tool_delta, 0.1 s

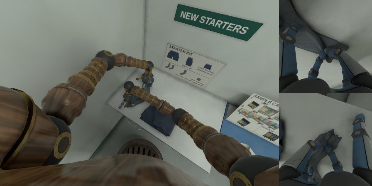R -80 913 448, 0 100 0, -43 0 90, 0, tips 0 -9 179, 125 0 174, -1 10 179, -118 0 176. L 80 904 657, 0 100 0, -89 0 46, 0, tips 0 8 179, 115 0 177, 0 -10 179, -116 0 177. Base. Head 10 58. Camera 1735, 0 85 52, 100 0 0

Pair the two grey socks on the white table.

R500500501500500500534t500474502i520500485m501522500r478500487 L500500500t500469477i500500500m500543465r500500500 B500500500 E499500
